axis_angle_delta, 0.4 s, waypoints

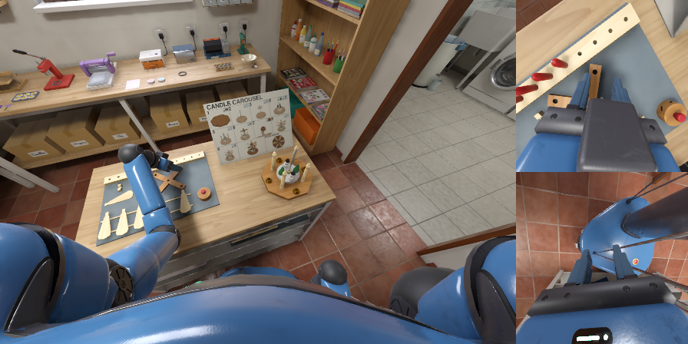R 83 -216 697, -34 1 -94, -58 79 22, 40. L 584 412 845, 43 -19 -88, -39 -92 1, 42. Base. Camera 103 2 1498, 58 2 -82, 3 -100 0

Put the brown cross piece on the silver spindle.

right position: 0.0 0.0 0.0
left position: -0.3 1.7 -0.4; rotation: 0.60 0.04 0.80 0.7
base: 0.0 0.0 0.0
